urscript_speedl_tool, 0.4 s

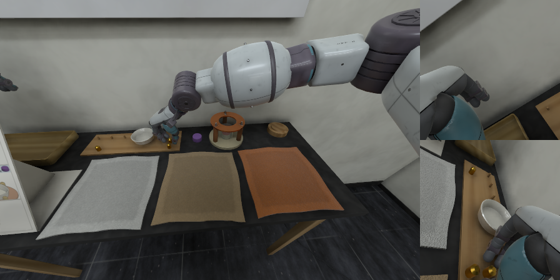R -169 387 434, 4 99 10, -92 0 38, 27, tips 21 35 153, 30 81 155, 6 82 154. L -597 157 347, 0 100 0, 9 0 -100, 119, tips 21 13 152, 30 -130 154, 6 -130 154. Base. Head -5 42. Camera 416, 0 67 74, 100 0 0

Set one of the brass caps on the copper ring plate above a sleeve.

speedl(in_tool([0.000, 0.001, 0.002, 0.00, 0.00, 0.00]), a=5) # right
rq_move(217) # right
set_thumb([0.000, 0.011, 0.000]) # right
set_index([0.000, -0.011, 0.000]) # right
set_middle([0.000, -0.013, 0.000]) # right
speedl(in_tool([0.000, 0.000, 0.000, 0.00, 0.00, 0.00]), a=5) # left
rq_move(0) # left
set_thumb([0.000, 0.000, 0.000]) # left
set_index([0.000, 0.000, 0.000]) # left
set_middle([0.000, 0.000, 0.000]) # left
set_base([0.000, 0.000, 0.000])
set_head([0.00, 0.00])
